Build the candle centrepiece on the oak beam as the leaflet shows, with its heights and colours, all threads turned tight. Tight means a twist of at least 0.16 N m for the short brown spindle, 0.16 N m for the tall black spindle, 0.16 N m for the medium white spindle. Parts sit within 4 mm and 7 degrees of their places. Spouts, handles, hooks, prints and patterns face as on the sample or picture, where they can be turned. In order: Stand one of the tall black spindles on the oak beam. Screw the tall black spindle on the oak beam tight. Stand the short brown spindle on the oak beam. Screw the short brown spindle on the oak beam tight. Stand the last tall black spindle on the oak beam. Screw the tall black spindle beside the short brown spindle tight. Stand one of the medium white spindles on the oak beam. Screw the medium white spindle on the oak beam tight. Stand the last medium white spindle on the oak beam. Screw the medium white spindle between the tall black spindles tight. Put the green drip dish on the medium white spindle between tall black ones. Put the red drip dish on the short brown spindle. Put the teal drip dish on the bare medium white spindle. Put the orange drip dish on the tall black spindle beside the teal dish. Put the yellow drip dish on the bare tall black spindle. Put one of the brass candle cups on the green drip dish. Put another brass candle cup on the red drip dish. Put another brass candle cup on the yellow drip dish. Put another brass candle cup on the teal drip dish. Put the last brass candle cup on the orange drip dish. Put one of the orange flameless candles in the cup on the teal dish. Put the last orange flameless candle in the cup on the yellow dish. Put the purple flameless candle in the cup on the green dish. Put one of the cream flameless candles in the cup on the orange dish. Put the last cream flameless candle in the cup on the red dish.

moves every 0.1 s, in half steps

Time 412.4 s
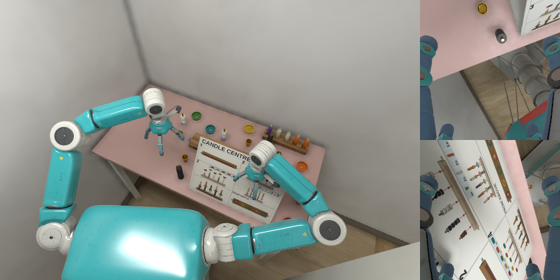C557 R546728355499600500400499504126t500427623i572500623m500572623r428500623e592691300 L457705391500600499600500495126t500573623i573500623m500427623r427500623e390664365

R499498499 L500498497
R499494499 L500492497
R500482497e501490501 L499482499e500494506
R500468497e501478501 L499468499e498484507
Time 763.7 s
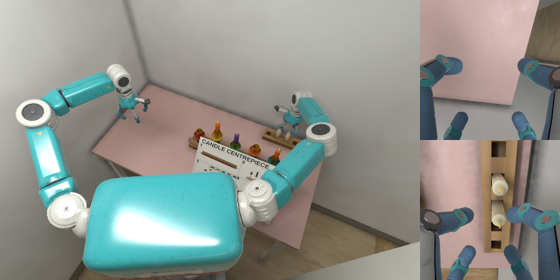C557 R603754437500600500594500534050t500469623i532500623m500531623r468500623e598675368 L420708424500600500545500411077t500545623i545500623m500455623r455500623e368651373

R540518511
R515506504
hold
R499496498
Ri499500500m500499500
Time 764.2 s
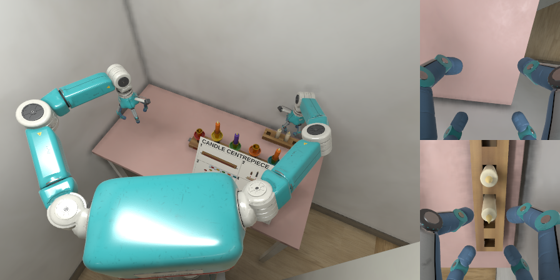C557 R608757438500600500594500534050t500469623i532500623m500531623r468500623e596679370 L420708423500600500545500411077t500545623i545500623m500455623r455500623e368651373

R499510498t500504500i495500500m500495500r504500500
R499534498500502500500
R499552498t500504500i495500500m500495500
R499558498t500504500i495500500m500495500r504500500
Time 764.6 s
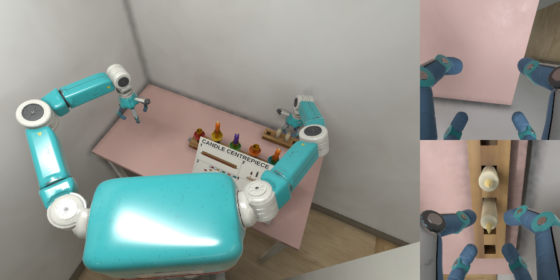C557 R608764438500600500594500533042t500472623i527500623m500527623r471500623e595683372 L420708423500600500545500411077t500545623i545500623m500455623r455500623e368651373

R499550498t500504500i495500500m500495500r504500500
R501538497t500504500i495500500m500495500r504500500
R501522497t500504500i495500500m500495500r504500500
Rt500504500i495500500m500495500r504500500
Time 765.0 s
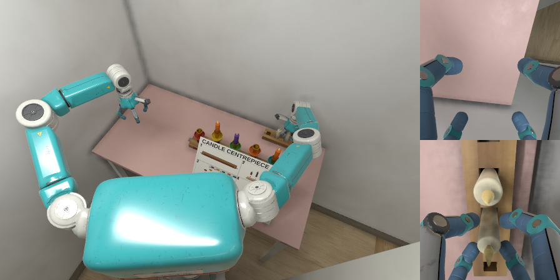C557 R608773438500600500594500533031t500477623i522500623m500522623r475500623e592690373 L420708423500600500545500411077t500545623i545500623m500455623r455500623e368651373

Rt500504500i495500500m500495500r504500500
Rt500504500i495500500m500495500r504500500
R500496500t500504500i495500500m500495500r504500500
Rt500504500i495500500m500495500r504500500
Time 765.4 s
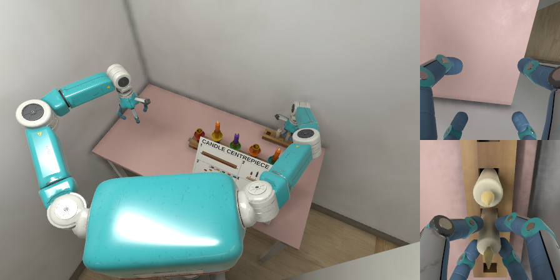C557 R608773438500600500594500533021t500482623i516500623m500516623r480500623e592690373 L420708423500600500545500411077t500545623i545500623m500455623r455500623e368651373

Rt500504500i495500500m500495500r504500500
Rt500499500i499500499m500499499r504500500
Rt500501500i498500499m500497499r501500500
Rt500508496i488500494m500487494r510500495
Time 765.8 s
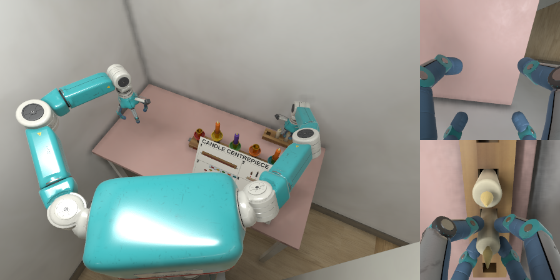C557 R608773438500600500594500533020t500482623i515500624m500516624r482500623e592690373 L420708423500600500545500411077t500545623i545500623m500455623r455500623e368651373

Rt500515492i478500488m500478488r518500490
R499480498t500514493i480500489m500480489
R499450498
R488426488
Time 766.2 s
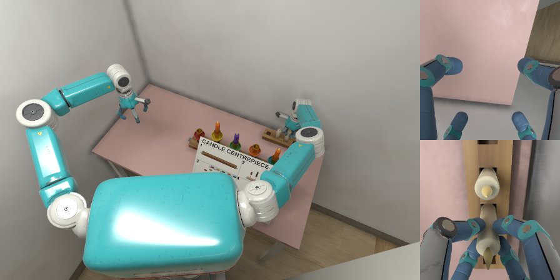C557 R607766438500600500594500533017t500484623i513500623m500514623r483500622e594686372 L420708424500600500545500411077t500545623i545500623m500455623r455500623e368651373

R467416473e543422462
R448418459e540420457
R436424451i480500489m500480488r518500491
R430430448t500514493i479500488m500478487r519500490
